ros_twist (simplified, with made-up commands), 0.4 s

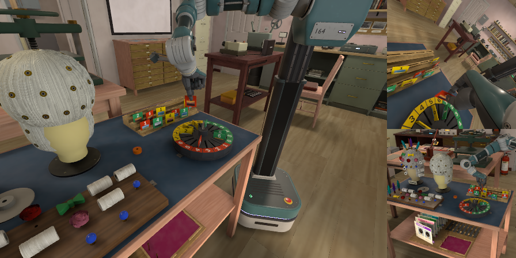R 254 -484 162, -10 8 -99, -97 19 12, 0, tips 15 41 124, 16 54 126, 6 44 63, -10 41 57, -21 40 51. Base. Camera 943 -396 414, -86 -9 -50, -13 99 4

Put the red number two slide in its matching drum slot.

twist: {linear: {x: 0.170, y: 0.122, z: 0.008}, angular: {x: 0.07, y: -0.02, z: -1.15}}
gripper: {position: 0.000}
thumb: {thumb_x: 0.000, thumb_y: 0.000, thumb_z: 0.000}
index: {index_x: 0.000, index_y: 0.000, index_z: 0.000}
middle: {middle_x: 0.000, middle_y: 0.000, middle_z: 0.000}
ring: {ring_x: 0.000, ring_y: 0.004, ring_z: -0.002}
little: {little_x: -0.001, little_y: 0.002, little_z: -0.001}
cmd_vel: {linear: {x: 0.000, y: 0.000}, angular: {z: 0.000}}
